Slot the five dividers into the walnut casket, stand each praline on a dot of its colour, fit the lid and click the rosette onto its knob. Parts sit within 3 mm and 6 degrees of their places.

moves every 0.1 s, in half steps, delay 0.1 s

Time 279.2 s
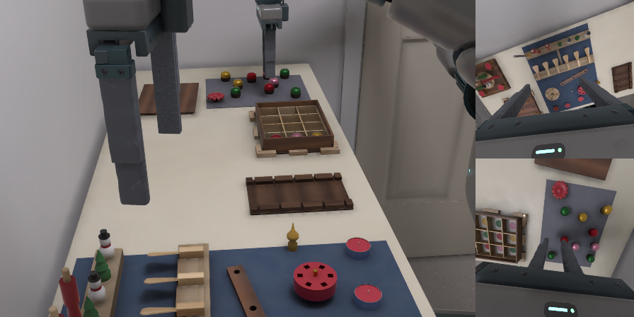C529 R516626589501600499494501600032e595570619 L478569372500600500512500599128e555531351

R458520625
R469530594
R480532554
R490526526
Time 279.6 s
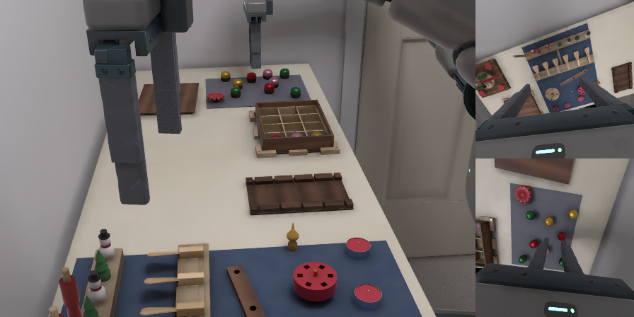C529 R509629611501600499494501600032e592573620 L478569372500600500512500599128e555531351

R497516507
hold
hold
hold
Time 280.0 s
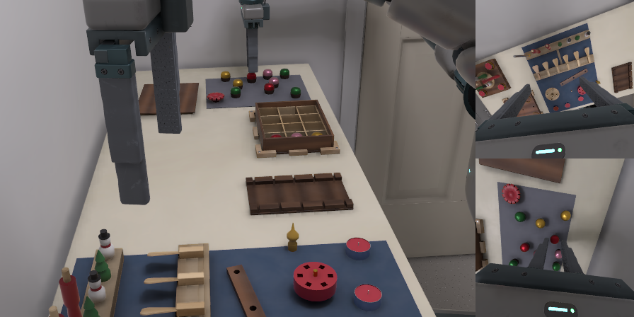C529 R507633614500600500494500600032e592574620 L478569372500600500512500599128e555531351

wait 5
R502496498
hold
hold
R498508498500500500495
R496520499
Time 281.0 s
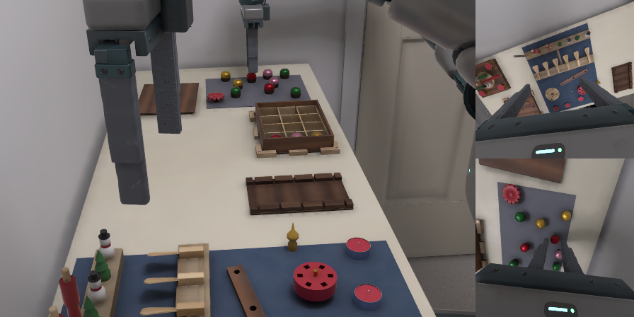C529 R507633614500600500494500600030e592574620 L478569372500600500512500599128e555531352

R496524499
R498518498
R500508498
hold
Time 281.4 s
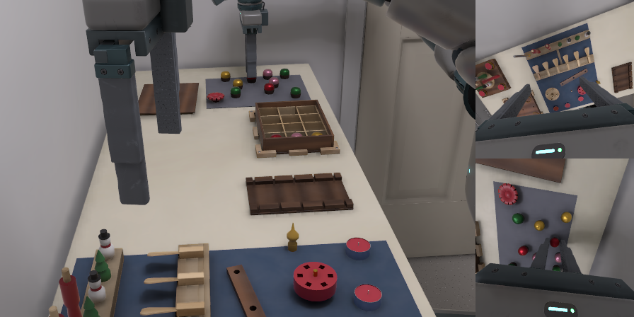C529 R506637614500600500494500600027e591576620 L478569372500600500512500599128e555531351

hold
R502498500500500500497
hold
hold
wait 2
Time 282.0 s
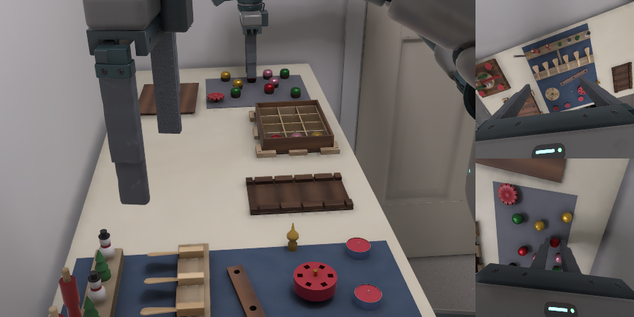C529 R506637614500600500494500600026e591576620 L478569372500600500512500599128e555531351

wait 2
R502480498
R503462495
R509436480e500470490
R516424461
